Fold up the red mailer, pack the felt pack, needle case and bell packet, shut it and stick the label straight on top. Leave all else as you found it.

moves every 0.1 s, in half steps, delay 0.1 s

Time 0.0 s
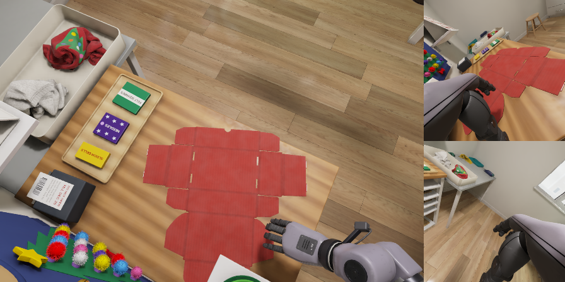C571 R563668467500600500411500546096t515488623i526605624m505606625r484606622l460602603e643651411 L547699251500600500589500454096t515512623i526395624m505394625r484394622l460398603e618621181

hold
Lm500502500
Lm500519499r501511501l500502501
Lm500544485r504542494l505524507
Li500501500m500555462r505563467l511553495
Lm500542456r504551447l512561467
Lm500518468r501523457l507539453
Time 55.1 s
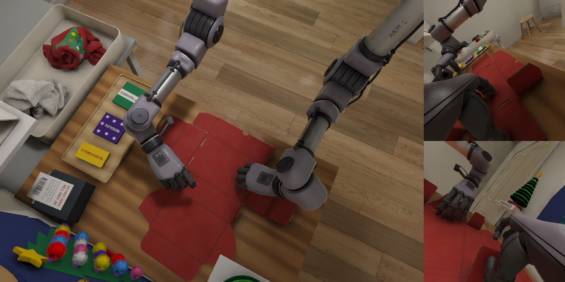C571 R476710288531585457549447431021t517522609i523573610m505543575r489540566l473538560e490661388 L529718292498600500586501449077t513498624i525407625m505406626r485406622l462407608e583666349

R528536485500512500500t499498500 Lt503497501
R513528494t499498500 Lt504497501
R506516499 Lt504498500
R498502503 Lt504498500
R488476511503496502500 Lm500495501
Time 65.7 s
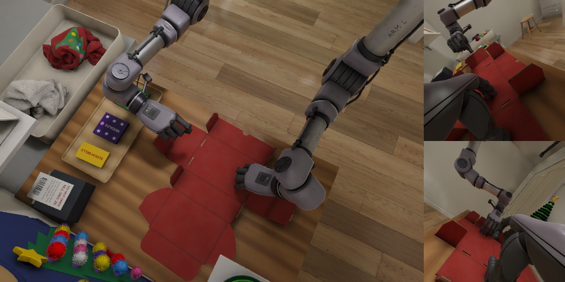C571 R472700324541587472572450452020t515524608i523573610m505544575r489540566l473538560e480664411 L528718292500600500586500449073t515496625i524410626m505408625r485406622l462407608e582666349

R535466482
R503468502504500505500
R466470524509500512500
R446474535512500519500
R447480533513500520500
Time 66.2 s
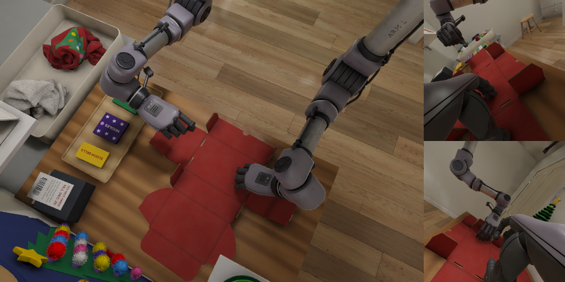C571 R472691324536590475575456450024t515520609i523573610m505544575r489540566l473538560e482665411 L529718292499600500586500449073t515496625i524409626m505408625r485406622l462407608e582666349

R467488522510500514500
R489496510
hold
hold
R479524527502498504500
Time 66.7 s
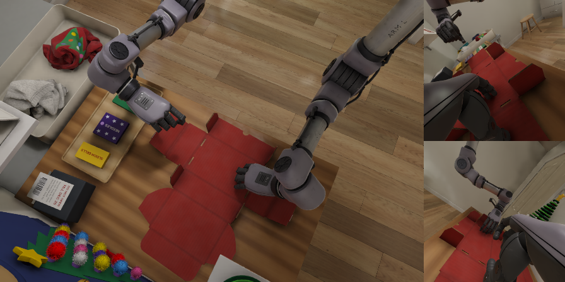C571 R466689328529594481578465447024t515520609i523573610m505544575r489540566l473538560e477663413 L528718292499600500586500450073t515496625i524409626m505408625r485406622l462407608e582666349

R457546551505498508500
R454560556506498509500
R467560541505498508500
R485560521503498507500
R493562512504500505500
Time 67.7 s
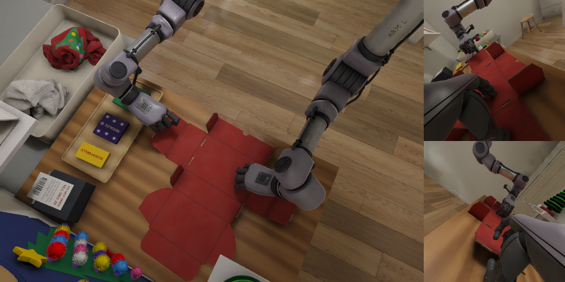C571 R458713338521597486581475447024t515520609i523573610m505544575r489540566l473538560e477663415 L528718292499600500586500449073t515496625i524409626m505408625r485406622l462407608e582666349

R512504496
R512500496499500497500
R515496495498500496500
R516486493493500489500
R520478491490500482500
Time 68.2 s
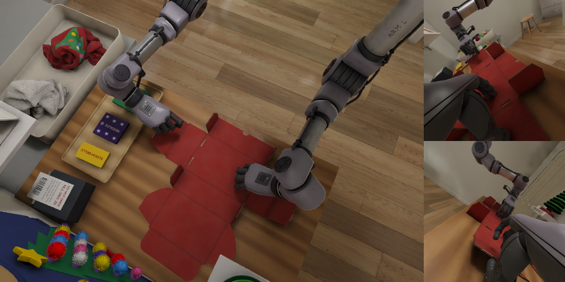C571 R461714336524596484580471448024t515520609i523573610m505544575r489540566l473538560e479664414 L528718292499600500586500449073t515496625i524409626m505408625r485406622l462407608e582666349

R520472491488500478500
R522472490486500477500
R525474490489500484500
R530476486494500491500t500500499
R531472484497500493500
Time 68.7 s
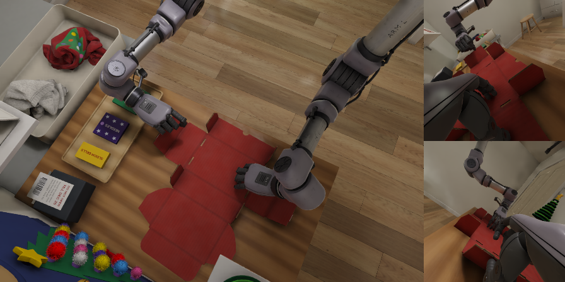C571 R467706332538589475575454452024t515519609i523573610m505544575r489540566l473538560e477663416 L528718292499600500586500450073t515497625i524409626m505408625r485406622l462407608e582666349

R531464484
R535460482498500496500
R541460479498500496500
R545464476
R541470479t501501500
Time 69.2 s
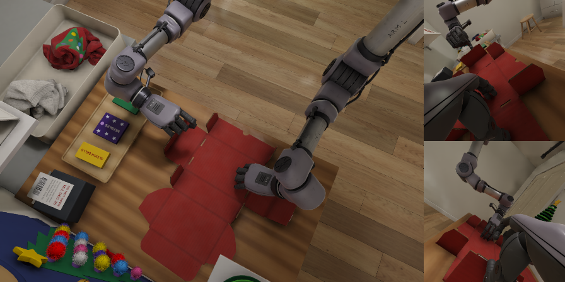C571 R476696326541587473573450453025t515519608i523573610m505544575r489540566l473538560e481665415 L528718292499600500586500450073t515497625i524409626m505408625r485406622l462407608e582666349

R504476500504500505500t500501500
R464476525509500512500
R442478537513500520500
R448480534512500522500
R470488522508500514500
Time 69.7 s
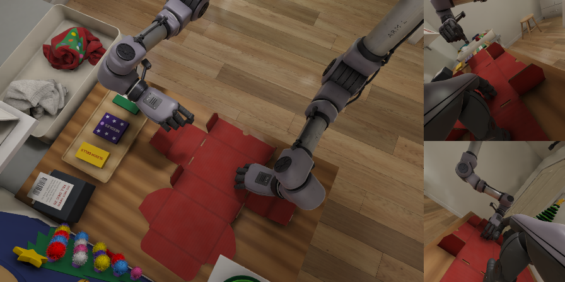C571 R471690329533592479577461450024t515520608i523573610m505544575r489540566l473538560e480665415 L528718292499600500586500450073t515497625i524409626m505408625r485406622l462407608e582666349

R488496511504500505500
hold
hold
R468522510502502504500
R437544518504502505500
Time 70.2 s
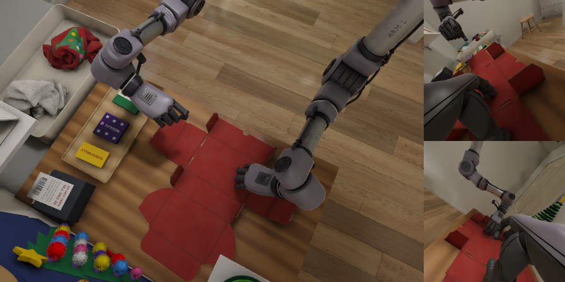C571 R468689331529594481579466449024t515520608i523573610m505544575r489540566l473538560e477663416 L528718292499600500586500450073t515496625i525409626m505408625r485406622l462407608e582666349

R433558520504502505500
R456560515504502505500
R474570512
R489572507499500502500
R498572503
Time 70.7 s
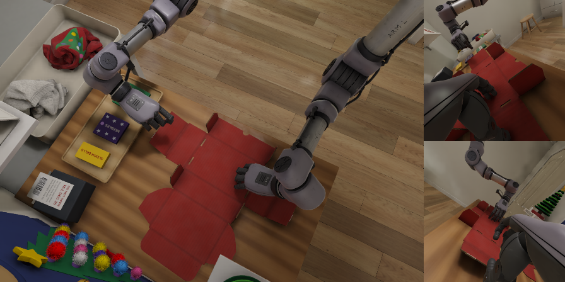C571 R455705335525595483579470447024t515520608i523573610m505544575r489540566l473538560e473661415 L528718292499600500586500449073t515497625i524409626m505408625r485406622l462407608e582666349

R503568502498500499500
R513548494
R526530488499500497500
R534514483
R534504483498500499500
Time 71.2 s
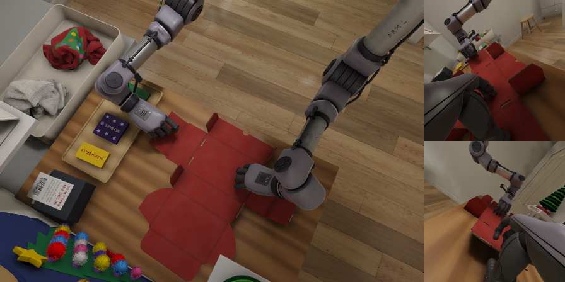C571 R458718333527595482579467447024t515520608i523573610m505544575r489540566l473538560e476662410 L528718292499600499586500450073t515497625i524409626m505408625r485406622l462407608e582666349

R526492488498502496500
R520480491497502493500
R516468493494500491500
R519458493491500488500
R525452490491500488500t500500501
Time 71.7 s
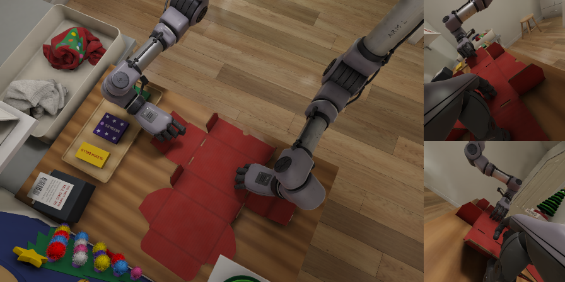C571 R464713329531592478577462448024t515520608i523573610m505544575r489540566l473538560e479664410 L528718292499600500586500450073t515497625i525409626m505408625r485406622l462407608e582666349

R533448485493500489500
R540450480493500489500
R543456477495500490500
R544466475495500492500
R535474482t501501499
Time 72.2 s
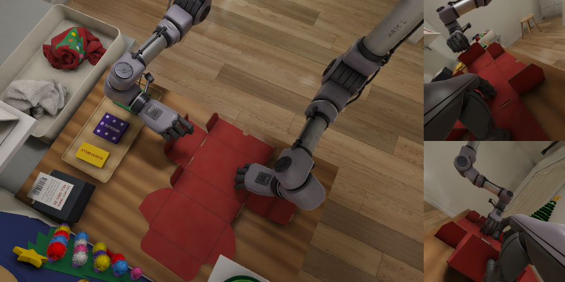C571 R473700324540588473572452451025t515518609i523573610m505544575r489540566l473538560e481665411 L528718292499600500586500450073t515497625i524409626m505408625r485406622l462407608e582666349

R507472500503500502500t500502499
R474464519508498510500
R452460532512498519500
R448462534512500522500
R466476524510500514500
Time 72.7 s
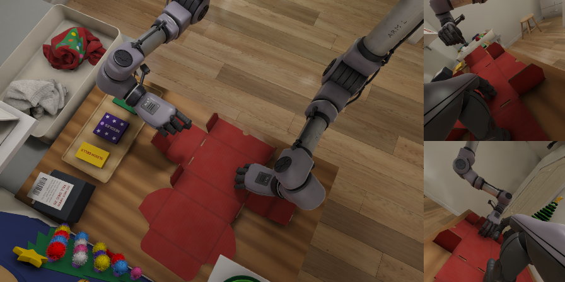C571 R469691326532592478577461449024t515520608i523573610m505544575r489540566l473538560e480664412 L528718292499600500586500450073t515497625i525409626m505408625r485406622l462407608e582666349

hold
R501500503502500501500t500499500
hold
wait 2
Rt500498504i500503506m500500504
Rt500491512i501513514m500505522
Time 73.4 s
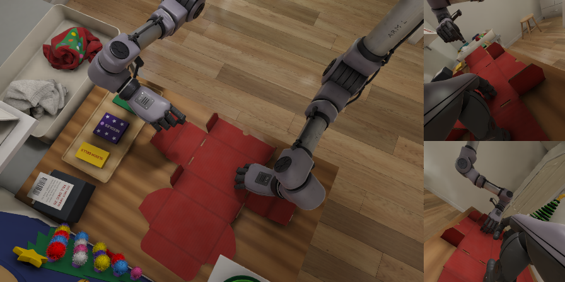C571 R466689328528594481578466447024t515519608i523573610m505544575r489540566l473538560e477663413 L528718292499600499586500450073t515497625i525409626m505408625r485406622l462407608e582666349

Rt500479515i502525514m500528543
Rt500474510i502524508m500552543
Rt500478503i502518501m500552527
Rm500537508
Rm500518500
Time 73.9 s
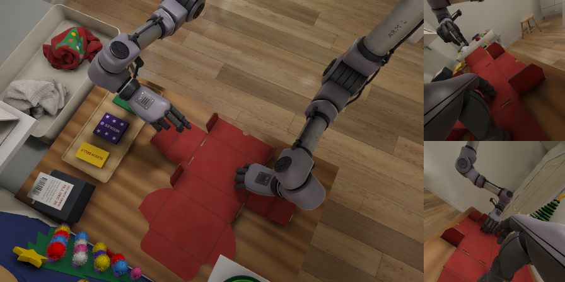C571 R466689328528594481578466447088t515493624i526603625m505589625r489540566l473538560e477663413 L528718292499600500586500450073t515497625i525409626m505408625r485406622l462407608e582666349

hold
Rm500503500
hold
hold
R519500519492502505500t500507502i500498501m500498500
R536498537486504510500t500510501i499495501m500495500
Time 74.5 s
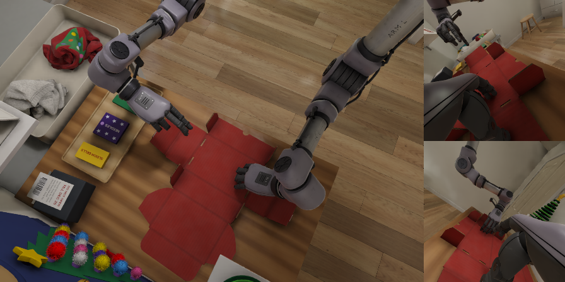C571 R466689328528594481578466447096t515488623i526606624m505606625r489540566l473538560e477663413 L528718292499600499586500450073t515497625i525409626m505408625r485406622l462407608e582666349

R546500547485504512500t500513501i499492501m500491500
R544500544485504512500t500512500i499490500m500490500
R541500540484504511500t500511500i499490500m500489500
R541500537484506511500t500511500i499490500m500489500
R540502534483506513500t500511500i499490500m500489500
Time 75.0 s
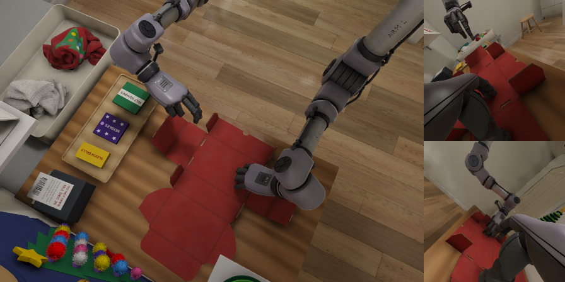C571 R476689337517593468580468449074t515505624i525593625m505595625r489540566l473538560e485666432 L528718292499600500586500450073t515497625i525409626m505408625r485406622l462407608e582666349

R540502530483504513500t500511500i499489500m500489500
R538504526484504511500t500511500i499489500m500489500
R538508526481506512500t500510500i499489500m500489500
R538514526481508512500t500508500i499489500m500489500
R541516525481508512500t500502500i500495500m500495500
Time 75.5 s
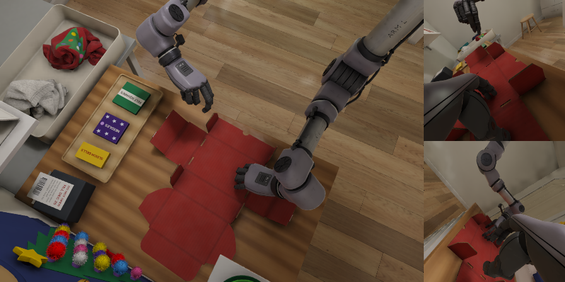C571 R485689343505588453581469450041t515521624i523577626m505577625r489540566l473538560e498665447 L528718292500600500586500450073t515497625i525409626m505408625r485406622l462407608e582666349

R540520523481508512500t500502500i500495500m500495500
R538526521481508512500t500503499m500498499l500500499
R533528518481508512500t501513497i499493499m500493498r500500498l500500498
R530530516481508512500t500501500i500499500m500498500r500499500l500500499
R522532514481506512500t500506499i500496499m500496499r500500499
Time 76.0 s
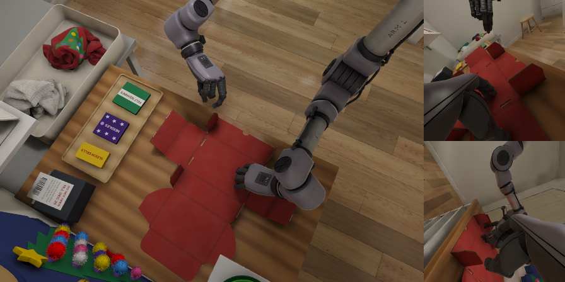C571 R494694348491578439580469449025t515528624i522568625m505568624r489540566l473538559e519663456 L528718292499600499586500450073t515497625i525409626m505408625r485406622l462407608e582666349

R515534509481506512500t499494501i500502500m500501501r500500501l500500501
R502538501485506509500m500501501
R494542491490504505500t500495501
R487542483
R489538477
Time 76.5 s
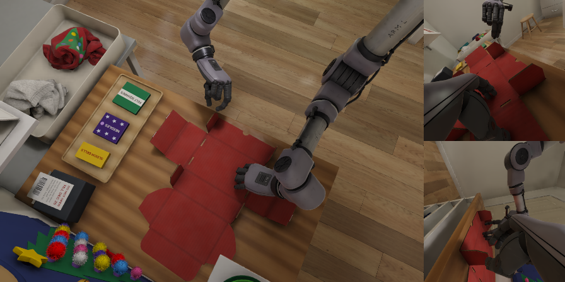C571 R496703348481568429580469449026t515527624i522568625m505567625r489540566l473538559e527660459 L528718292499600499586500450073t515497625i525409626m505408625r485406622l462407608e582666349

R493532470
R497528467
R498518477
hold
hold
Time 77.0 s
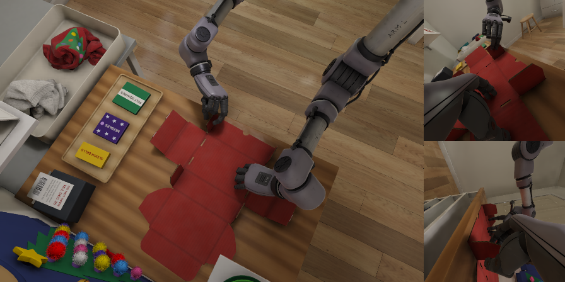C571 R494711340481567428580469450027t515526624i522568625m505568626r489540566l473538559e526664450 L528718292499600499586500450073t515497625i525409626m505408625r485406622l462407608e582666349

hold
hold
Rt500502500m500498500
Rt500505500i500496500m500495500
Rt500505500m500494500
Rt500505500i500496500m500494500
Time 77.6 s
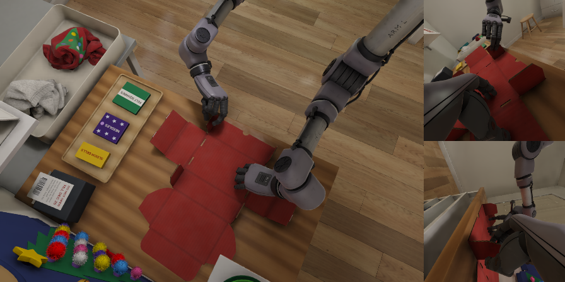C571 R494711340481567428581469450022t515529624i522566625m505564626r489540566l473538559e526664450 L528718292499600499586500450073t515497625i525409626m505408625r485406622l462407608e582666349

Rt500504500i500496500m500494500
Rt500504500i500496500m500494499
Rt500504500i500496500m500494499
Rt500504500i500496500m500495500
Rt500504500i500496500m500496500
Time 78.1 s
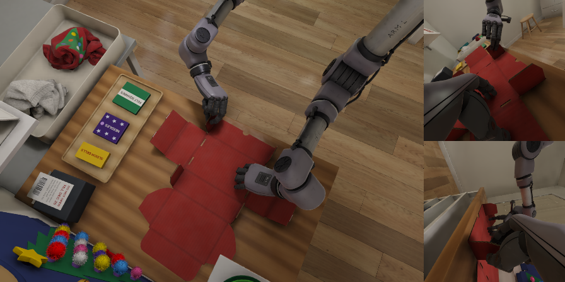C571 R494711340481567428581469450008t515535624i522560625m505555625r489540566l473538559e526664450 L528718292499600499586500450073t515497625i525409626m505408625r485406622l462407608e582666349

Rt500504500i500496500m500496500
Rt500499500i500496500m500499500
Ri500496500
Ri500495500m500500499
Rt500507498i500498499m500497498
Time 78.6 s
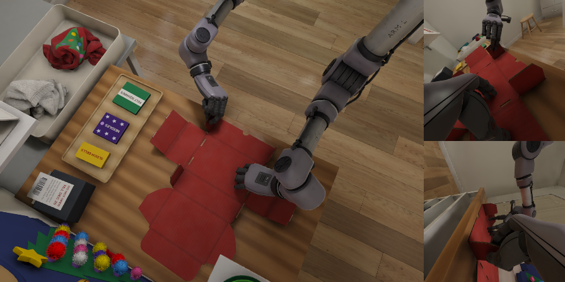C571 R494711340481567428581469450004t515535625i521554625m505553626r489540566l473538559e526664450 L528718292499600499586500450073t515497625i525409626m505408625r485406622l462407608e582666349

Rt502520493i499493496m500491495r500500498l500500498
Rt504530487i499489494m500486493r500500497
Rt504532485i499487494m500483491l500500497
R502500504m500483490r500500497
R502498501504498498500t505530485r500500497l500500498
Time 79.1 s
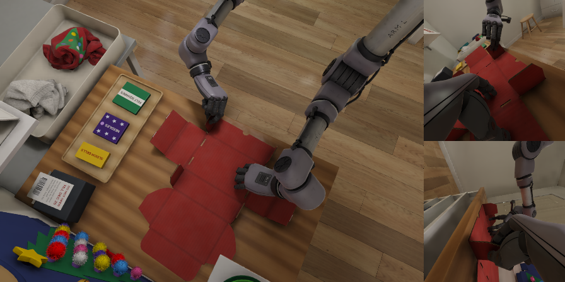C571 R494711340481567428581469450000t514539624i521551624m505553625r489540563l473538557e526664450 L528718292499600499586500450073t515497625i525409626m505408625r485406622l462407608e582666349

R497494493516494489500l500500498
R492486486532488480500r500500497l500500498
R488484478542484474500
R486486477545484474500r500501497l500501498
R485488474546484472500
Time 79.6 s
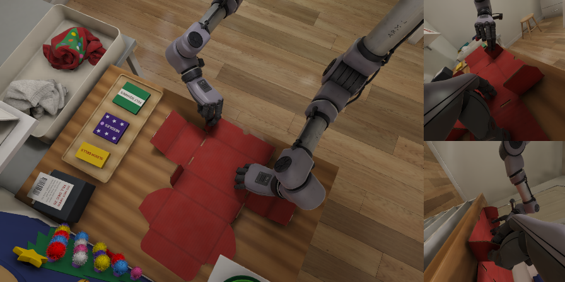C571 R493709338498583444581469450000t514540624i521551624m505552625r489540559l473538554e520668442 L528718292499600499586500450073t515497625i525409626m505408625r485406622l462407608e582666349

R486492473545484474500
R485494472545484474500r500501499l500501498
R486496470546484472500
R485500472545484474500
R487504471545484474500i499485493r500501499l500501499
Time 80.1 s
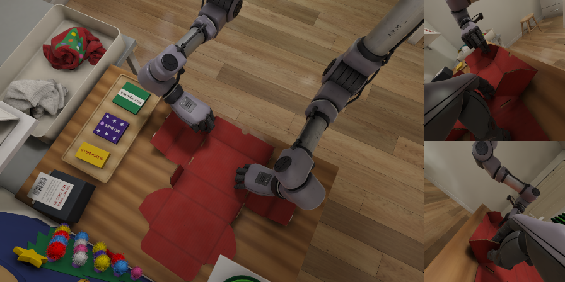C571 R490708333525595481581469449000t515540624i521552625m505552625r488542557l472539551e505671418 L528718292499600499586500450073t515497625i525409626m505408625r485406622l462407608e582666349

R486508473539486475500
R487510475532488480500
R488514478526490485500
R491516480518494490500
R492518483510496495500
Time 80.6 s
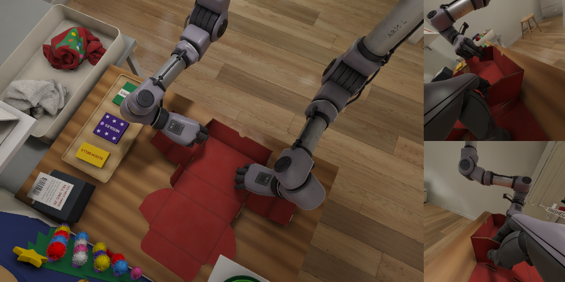C571 R486709327542590512581469450000t516541623i521553625m505551624r488543556l472540551e493665396 L528718292499600499586500450073t515497625i525409626m505408625r485406622l462407608e582666349

R492520486507498497500
R492522486505498496500t503527487i499483492
R494522487505500496500
R493522489504498498500
R496522491503498499500
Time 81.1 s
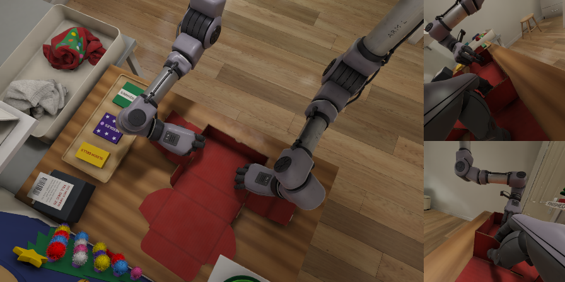C571 R484712323546587518580469449000t517542623i521554625m505552625r488543556l472540551e489660386 L528718292499600499586500450074t515497625i525409626m505408625r485406622l462407608e582666349

R499518494
Rt501525488i499481491m500483490
hold
R502508501
Rt499519491i499486493m500487492
Rt500507498i500495498m500495498
Rt500499500i500501500m500501500
R502506501500502500500
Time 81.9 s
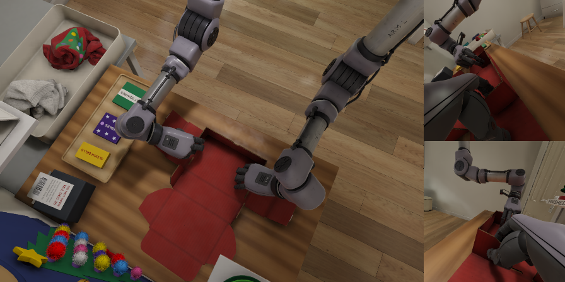C571 R483714322546587520581469450000t518542623i521555625m505553626r488543556l472540551e487658383 L528718292499600499586500450074t515497625i525409626m505408625r485406622l462407608e582666349

Rt499499500m500501499
Ri500500499
Rt500498500i500503500m500502500
Rt499492500i501507500m500508500r500499503l500499502
Rt498488501i501509500m500512500r500498506l500499504
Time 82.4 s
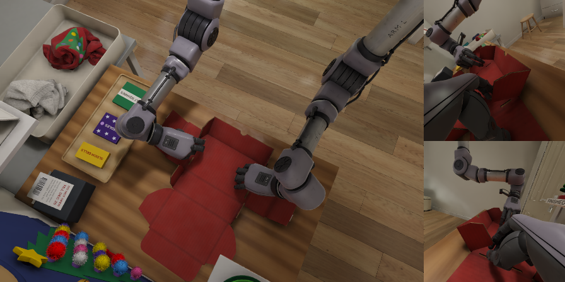C571 R483715322546587519580469449005t518538623i522559625m505556625r488542556l472540551e487658383 L528718292499600499586500450074t515497625i525409626m505408625r485406622l462407608e582666349

Rt498488501i501509500m500511500r500497507l500499505
Rm500507500r500499506l500499505
Rr500500504l500499504
Rt499499500r500500503l500499504
hold
